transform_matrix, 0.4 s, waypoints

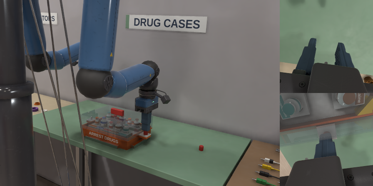R 333 -180 72, 1 0 -100, 100 9 1, 0. L 450 270 123, 1 0 -100, -100 -9 -1, 38. Base. Camera -490 -747 449, 78 58 -23, 60 -80 5
right matrix: -0.089 0.996 0.008 0.333 0.996 0.089 -0.004 -0.180 -0.004 0.008 -1.000 0.072; gripper: 0.000
left matrix: 0.087 -0.996 0.011 0.450 -0.996 -0.087 0.003 0.270 -0.002 -0.011 -1.000 0.123; gripper: 0.038
base: 0.000 0.000 0.000

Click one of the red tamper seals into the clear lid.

right matrix: -0.097 0.995 -0.001 0.333 0.995 0.097 -0.001 -0.180 -0.001 -0.001 -1.000 0.078
left matrix: 0.087 -0.996 0.006 0.453 -0.996 -0.087 -0.005 0.270 0.006 -0.005 -1.000 0.123
base: 0.000 0.000 0.001
